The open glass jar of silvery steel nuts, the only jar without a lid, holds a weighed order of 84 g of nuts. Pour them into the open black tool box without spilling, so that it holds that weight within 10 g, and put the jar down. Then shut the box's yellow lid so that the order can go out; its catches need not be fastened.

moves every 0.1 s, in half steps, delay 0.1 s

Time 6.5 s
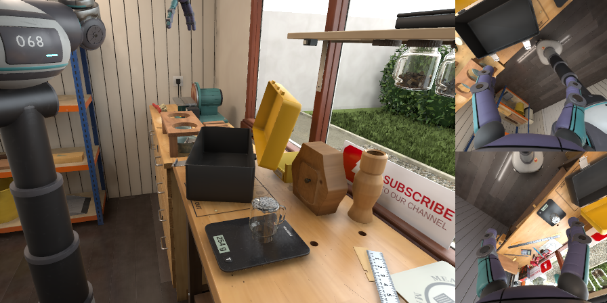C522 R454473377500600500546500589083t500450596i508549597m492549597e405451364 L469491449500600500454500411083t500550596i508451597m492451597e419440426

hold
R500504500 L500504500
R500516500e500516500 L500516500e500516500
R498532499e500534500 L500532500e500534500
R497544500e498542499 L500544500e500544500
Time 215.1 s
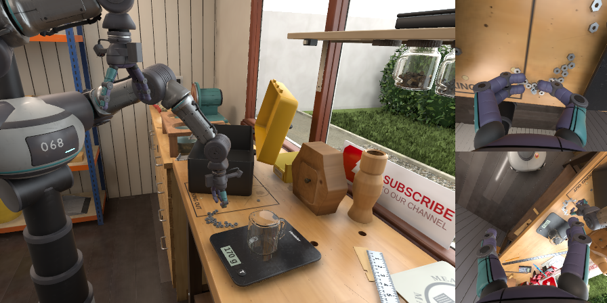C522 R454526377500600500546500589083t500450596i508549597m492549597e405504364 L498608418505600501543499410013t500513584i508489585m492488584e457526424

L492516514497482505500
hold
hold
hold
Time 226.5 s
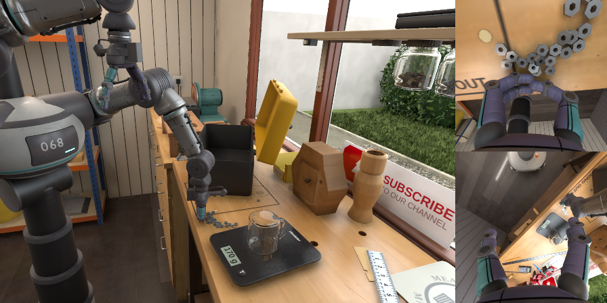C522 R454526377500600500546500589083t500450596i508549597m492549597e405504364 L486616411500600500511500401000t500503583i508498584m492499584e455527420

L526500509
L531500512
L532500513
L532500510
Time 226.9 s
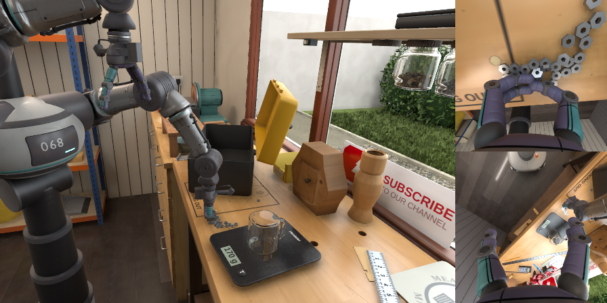C522 R454526377500600500546500589083t500450596i508549597m492549597e405504364 L491616413500600500511500401000t500503583i508498584m492499584e457529422

L530500509
L523500509
L517498507
L508492503
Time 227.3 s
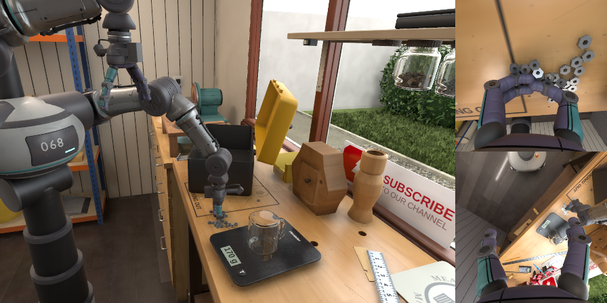C522 R454526377500600500546500589083t500450596i508549597m492549597e405504364 L497616415500600500511500401000t500503583i508498584m492499584e459533424

L500486500
L483472500t500500499i500499500m500499500
L462458502t500504500i500495500m500495500
L458460504t500508501i500492500m500491500
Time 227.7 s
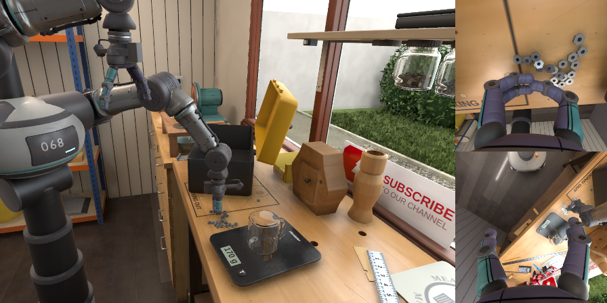C522 R454526377500600500546500589083t500450596i508549597m492549597e405504364 L495611416500600500511500401000t500504583i508497584m492498584e458530425

L465474504t500508500i500492500m500491500
L479488502t500506500
Lt500503500
hold
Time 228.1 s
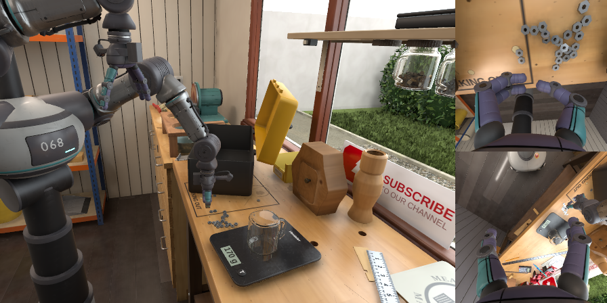C522 R454526377500600500546500589083t500450596i508549597m492549597e405504364 L489606416500600500511500401011t500512584i508489584m492489584e454521425

L500498500
hold
L502502504500510500500
L509508509500526500500
L517516514500548500500
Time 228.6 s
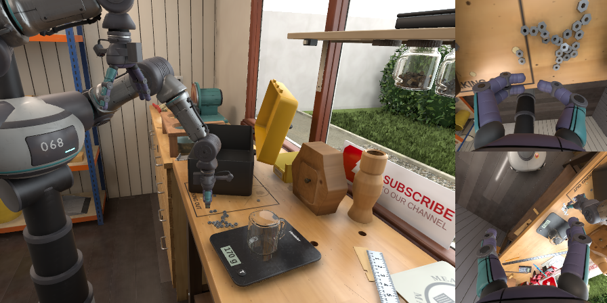C522 R454526377500600500546500589083t500450596i508549597m492549597e405504364 L490607417500600500505500400013t500513584i508488584m492488584e454521425

L523524519500568500500
L522522518500564500500
L517516514500548500500
L510508507500528500500
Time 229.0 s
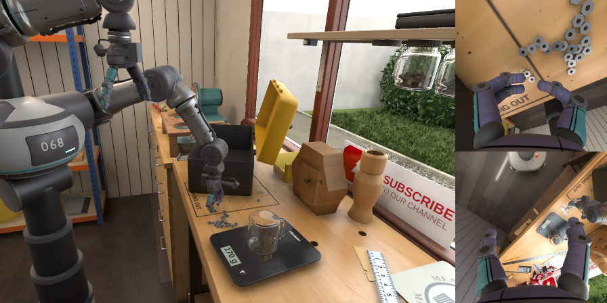C522 R454526377500600500546500589083t500450596i508549597m492549597e405504364 L494611420500600500462500407013t500513584i508488584m492488584e459525430

hold
L500500500
hold
hold
L500506500500498500500
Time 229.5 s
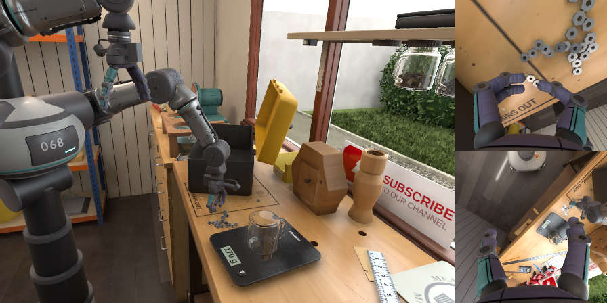C522 R454526377500600500546500589083t500450596i508549597m492549597e405504364 L495612421500600500455500411013t500513584i508488584m492488584e460527432

L497516500500496500500
L497518500500496500500
L500514500
L500508500
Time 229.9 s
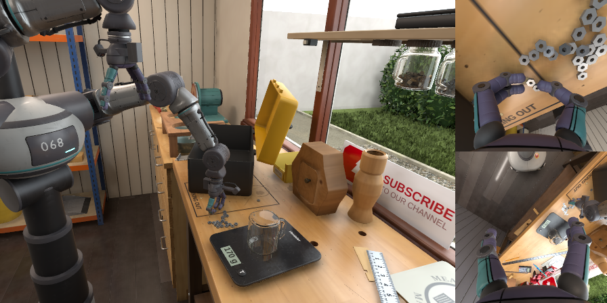C522 R454526377500600500546500589083t500450596i508549597m492549597e405504364 L495615421500600500457500410013t500513584i508488584m492488584e460529431

hold
Lt500499500
Lt500495500i500504500m500504500
hold
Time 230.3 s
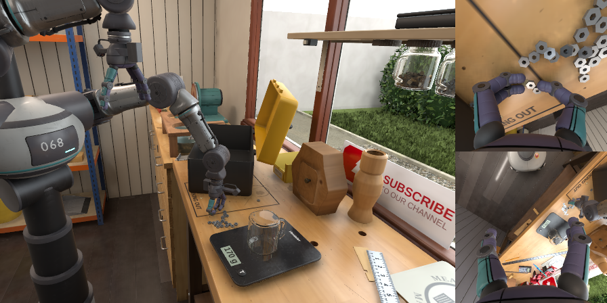C522 R454526377500600500546500589083t500450596i508549597m492549597e405504364 L495616421500600500457500410012t500512584i508489584m492488584e461530431

L500500500i500505500m500505500
Lt500500499i500501500m500501500
Lt500499499
Li500500499m500501499
